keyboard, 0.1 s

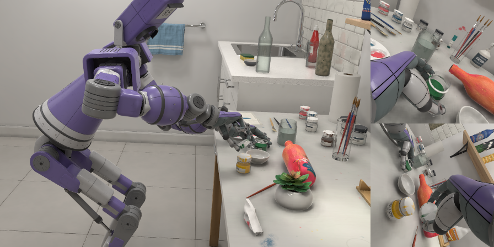R 206 495 1288, 59 79 -16, 61 -30 74, 38, tips 15 18 124, 23 72 125, 5 71 125, -10 43 55. L 314 590 1509, 55 47 -69, -78 0 -63, 69, tips 15 -5 125, 23 -89 126, 6 -89 125, -10 -40 66. Camera 612, 1 32 95, 100 -4 0

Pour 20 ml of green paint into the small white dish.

R> x15 L> x8 thumb 0 -2 0 index 0 2 0 middle 0 2 0
